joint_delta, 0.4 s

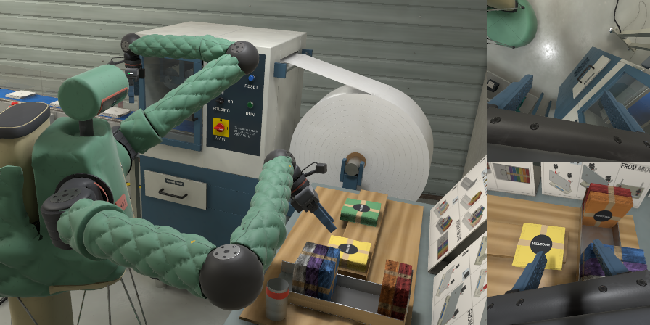R joints 103 46 -91 125 55 -100 -104, 744 -181 173, 68 -29 -68, -14 -95 27, 75. L joints 123 12 57 132 50 86 28, 80 649 283, 0 0 -100, 0 100 0, 110. Torso joints 518. Base. Camera 452 -1373 837, 4 92 -38, 100 -3 4

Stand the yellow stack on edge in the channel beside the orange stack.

R535444389543381482276500 B500500500
